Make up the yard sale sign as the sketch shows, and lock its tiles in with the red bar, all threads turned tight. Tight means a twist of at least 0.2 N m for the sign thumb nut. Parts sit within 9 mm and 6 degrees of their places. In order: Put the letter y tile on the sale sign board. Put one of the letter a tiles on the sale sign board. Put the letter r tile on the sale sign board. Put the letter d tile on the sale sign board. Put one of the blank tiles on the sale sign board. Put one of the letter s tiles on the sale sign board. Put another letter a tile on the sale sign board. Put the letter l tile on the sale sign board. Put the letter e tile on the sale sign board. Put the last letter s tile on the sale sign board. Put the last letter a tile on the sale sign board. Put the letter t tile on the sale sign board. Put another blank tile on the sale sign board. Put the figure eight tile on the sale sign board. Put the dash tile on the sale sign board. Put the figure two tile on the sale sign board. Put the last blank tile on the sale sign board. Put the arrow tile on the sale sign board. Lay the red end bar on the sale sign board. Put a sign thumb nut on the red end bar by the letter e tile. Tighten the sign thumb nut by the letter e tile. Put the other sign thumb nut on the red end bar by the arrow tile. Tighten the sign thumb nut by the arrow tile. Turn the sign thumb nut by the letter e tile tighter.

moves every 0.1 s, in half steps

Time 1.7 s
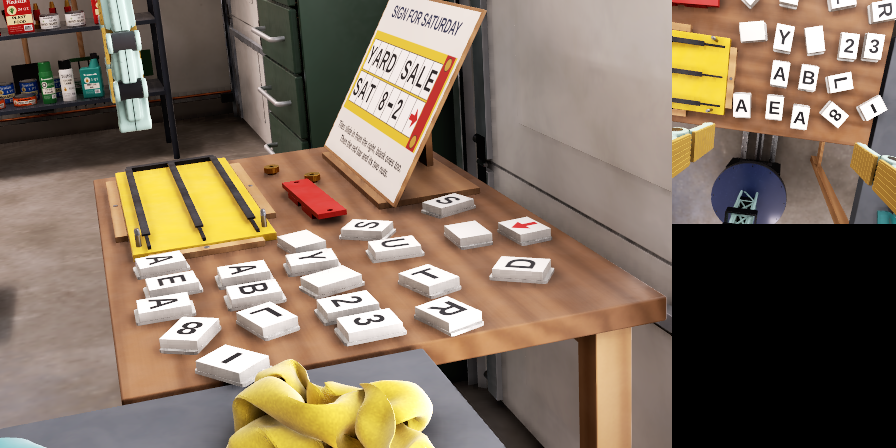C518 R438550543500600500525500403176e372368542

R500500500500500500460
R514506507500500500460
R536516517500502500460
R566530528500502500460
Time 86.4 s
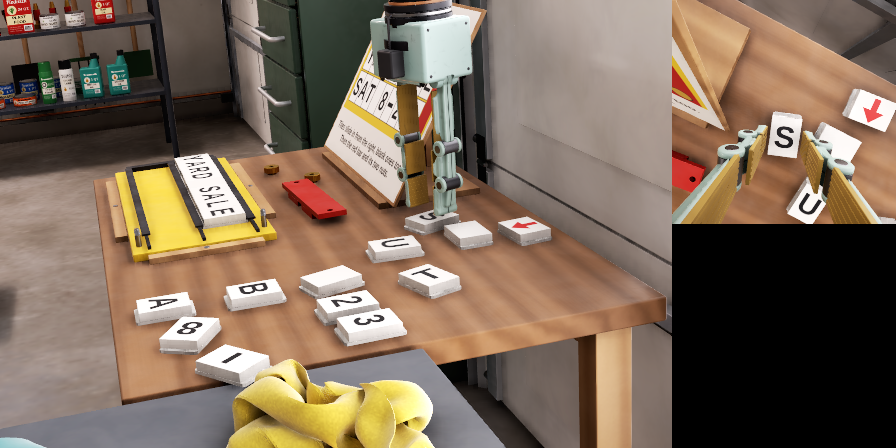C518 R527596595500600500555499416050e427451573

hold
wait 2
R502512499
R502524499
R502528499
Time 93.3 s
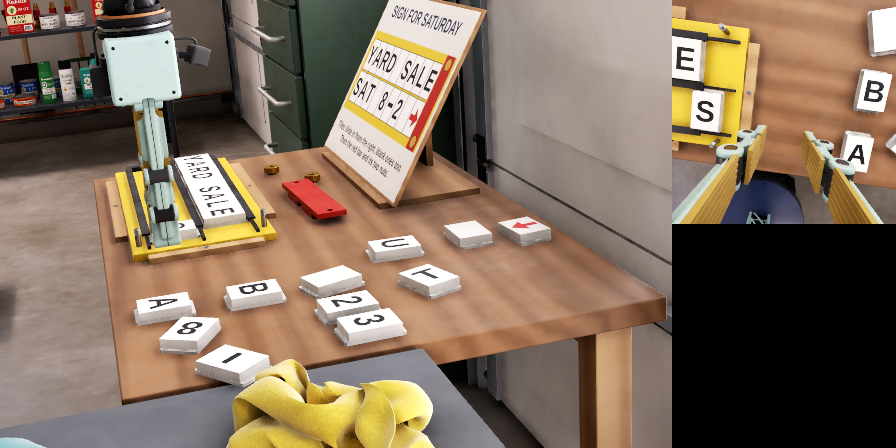C518 R439589562500600501525501403052e389398554

R511500393
R511500399
R510500407
R509510424
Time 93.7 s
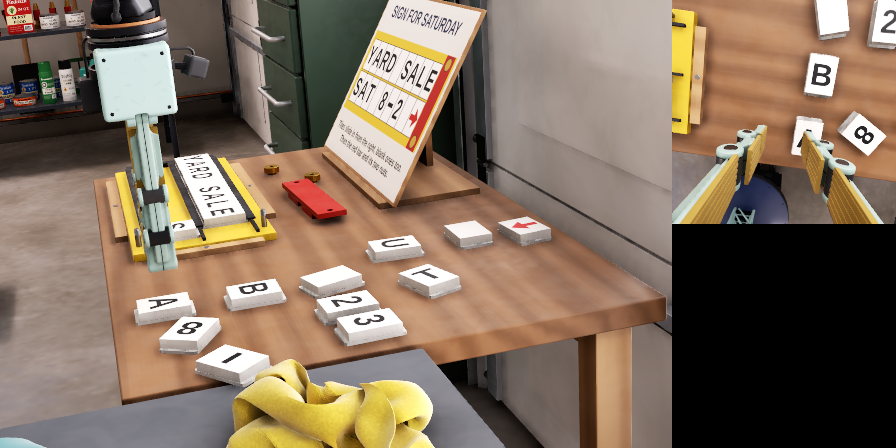C518 R441589541500600502525502403052e390398540

R507526447
R504536471
R501532489
R499518498
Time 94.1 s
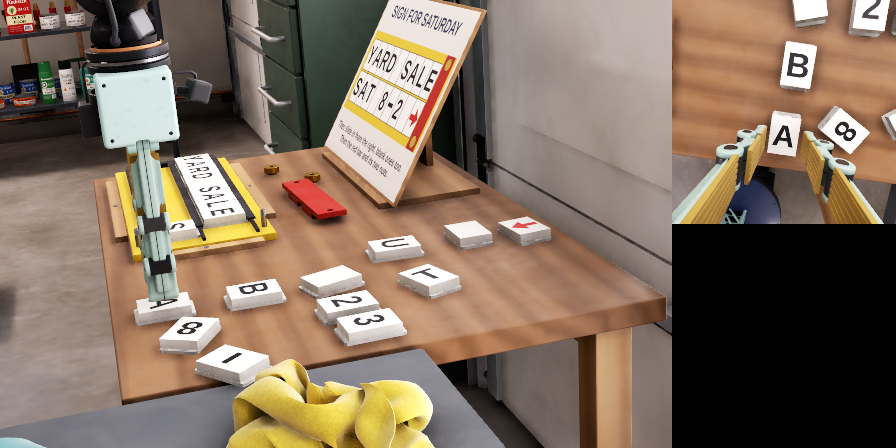C518 R442595533500600501525501403052e395402535

R500508503
hold
R500500500
hold
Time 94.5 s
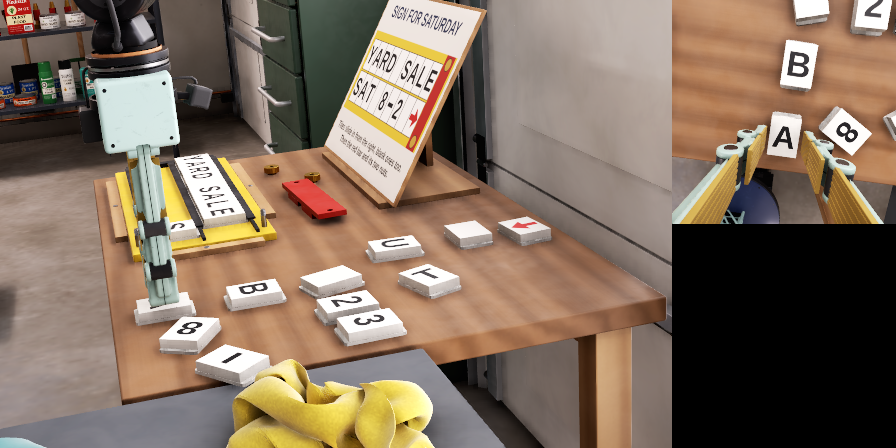C518 R442596533500600500525500403052e395403535

R500506500
R500518500500502500500
R500524500
R502522499
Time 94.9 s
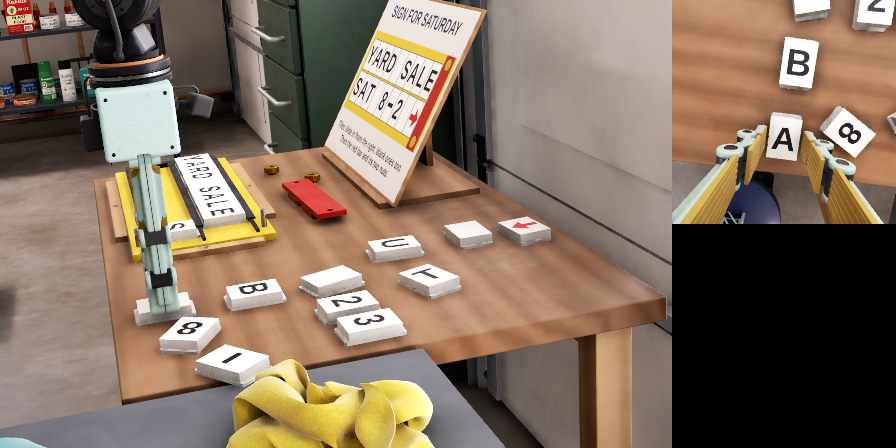C518 R442599533500600500524500403052e398405535

R500514500
R500506500
hold
hold
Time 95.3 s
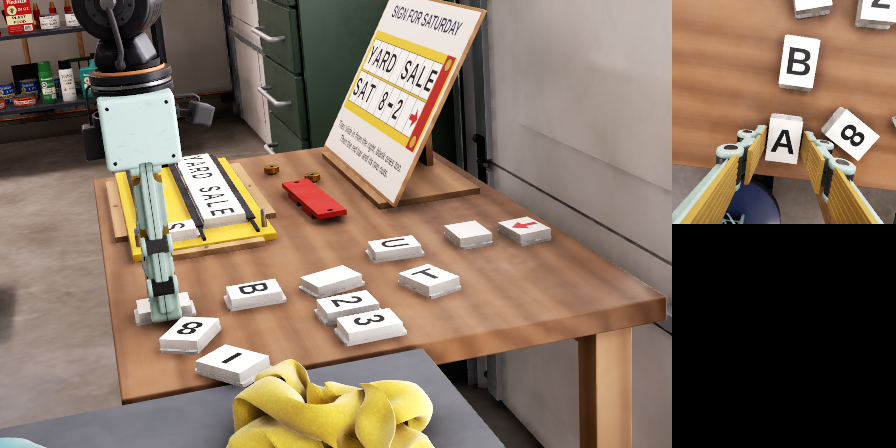C518 R442601533500600500524500403052e399406535

hold
R500500500500500500482
hold
hold
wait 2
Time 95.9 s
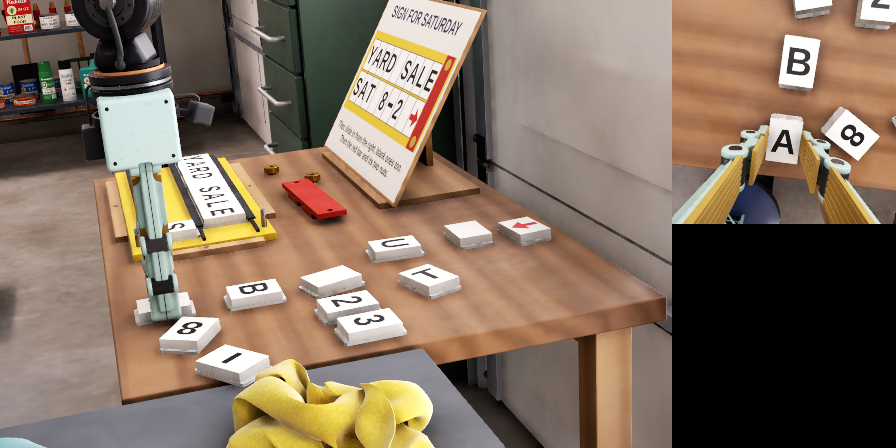C518 R442601533500600500524500403044e399406535

hold
R500492500
R500474500
R499458511
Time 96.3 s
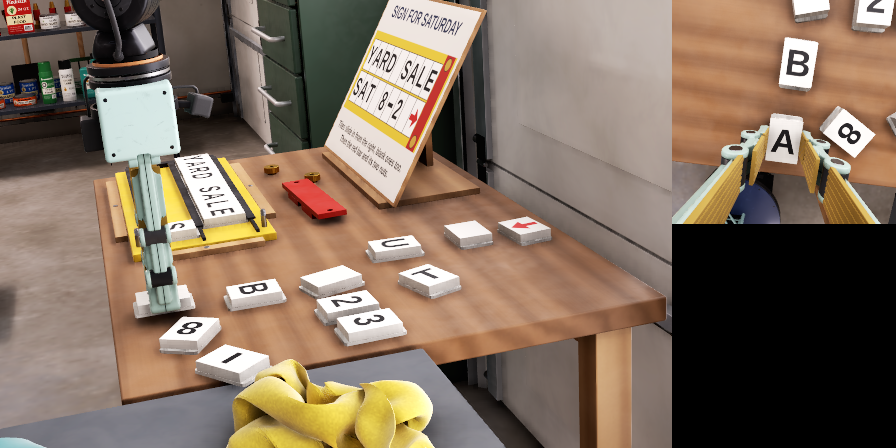C518 R442597533500600500524500403044e397404535

R498452531
R497456555
R495464580
R497476595
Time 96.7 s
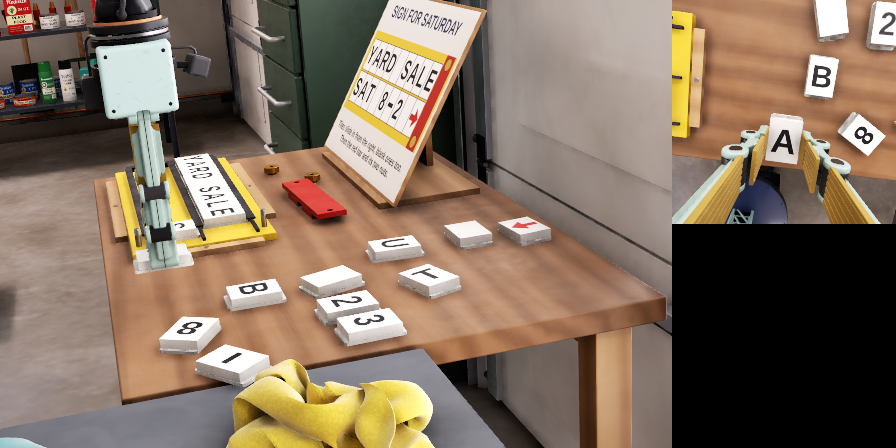C518 R441588547500600499524499403044e390398543

R495490599501498502500
R495500599
R494502597
R494500592
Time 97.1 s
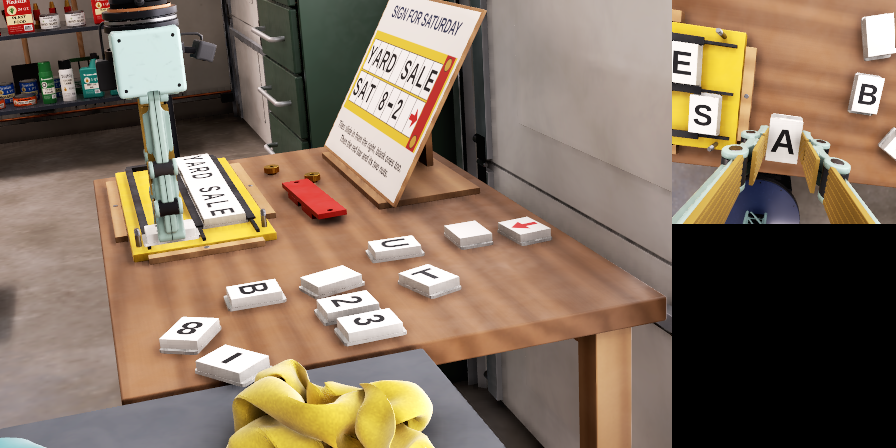C518 R440588568500600498524498403044e388398558

R495500586
R496510569
R498528547
R499540527
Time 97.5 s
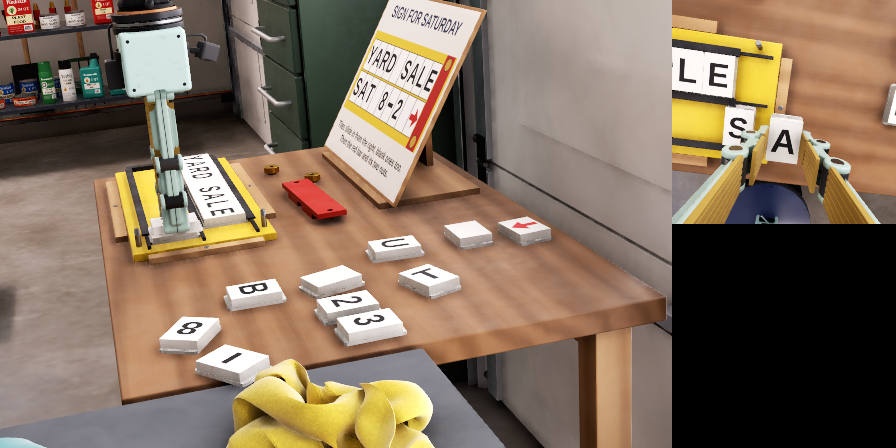C518 R440591581500600498525498403044e389400568

R501540510
R500528500
R500512497502498499500
R499502498
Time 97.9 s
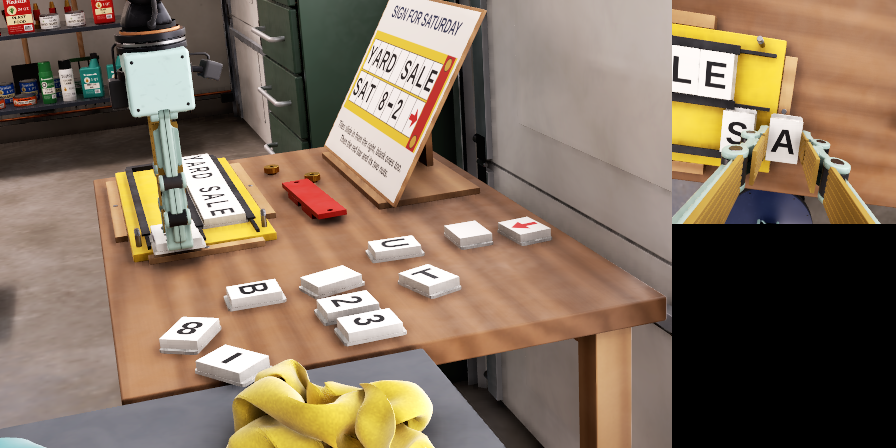C518 R440596582500600500525500403044e393404569

hold
hold
R501504502
R501508504500502500500
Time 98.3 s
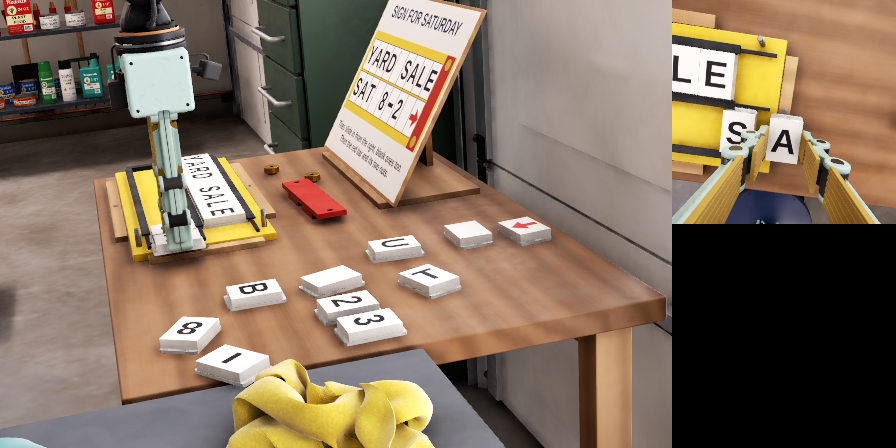C518 R440597582500600500525500403044e393404570

R497508515
R491504529
R486504546
R486504557
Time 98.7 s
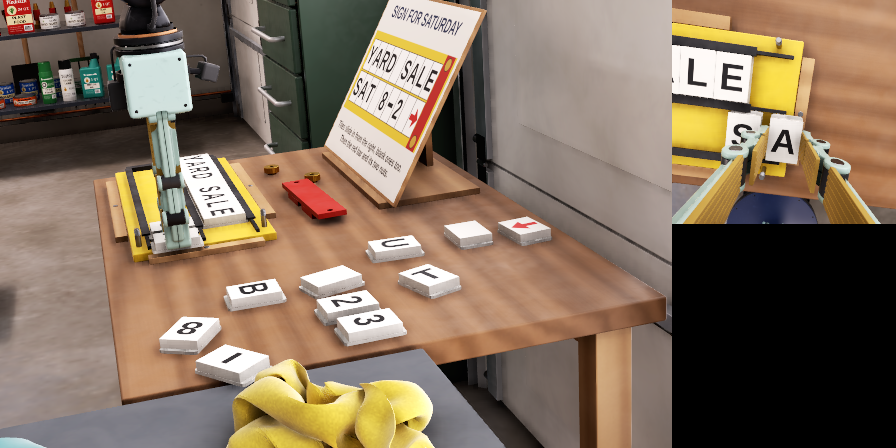C518 R438598589500600499524499403044e393405574

R486502557
R486502549
R491502529
hold
